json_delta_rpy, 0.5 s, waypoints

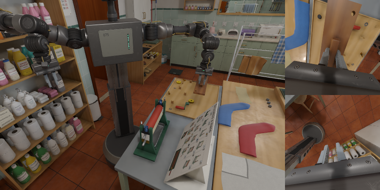R 348 -390 1231, 0 0 -100, 48 -88 0, 24. L 341 566 1058, 1 0 -100, -66 -75 -1, 21. Base. Camera 1166 -127 1614, -80 23 -55, 29 96 -3

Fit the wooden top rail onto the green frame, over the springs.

{"right": {"position": {"x": 0.5, "y": -0.4, "z": -0.2}, "rotation": {"roll": 0.1, "pitch": 0.0, "yaw": -0.1}}, "left": {"position": {"x": 94.9, "y": -155.4, "z": 62.9}, "rotation": {"roll": -0.4, "pitch": 0.3, "yaw": 0.6}, "grip": 0.00}}
